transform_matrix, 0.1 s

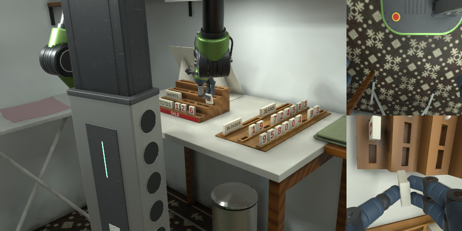R 476 50 979, 43 5 -90, 90 -1 43, 5, tips 0 -11 144, 12 12 146, -12 11 146. L 92 221 773, 2 0 -100, -100 9 -3, 126, tips 0 75 145, 12 -74 147, -12 -74 147. Base. Camera -772 -704 1398, 75 57 -33, 59 -81 -7
right matrix: -0.013 0.902 0.431 0.476 0.999 -0.011 0.053 0.050 0.052 0.431 -0.901 0.979; gripper: 0.005; thumb: 0.000 -0.011 0.144; index: 0.012 0.012 0.146; middle: -0.012 0.011 0.146
left matrix: -0.093 -0.995 0.025 0.092 -0.996 0.093 -0.005 0.221 0.003 -0.025 -1.000 0.773; gripper: 0.126; thumb: 0.000 0.075 0.145; index: 0.012 -0.074 0.147; middle: -0.012 -0.074 0.147
base: 0.000 0.000 0.000

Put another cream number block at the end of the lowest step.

right matrix: 0.149 0.935 0.322 0.461 0.988 -0.156 -0.004 0.089 0.046 0.319 -0.947 0.957; gripper: 0.000; thumb: 0.000 0.016 0.129; index: 0.012 -0.012 0.133; middle: -0.012 -0.014 0.134
left matrix: -0.093 -0.995 0.024 0.092 -0.996 0.093 -0.005 0.222 0.003 -0.025 -1.000 0.773
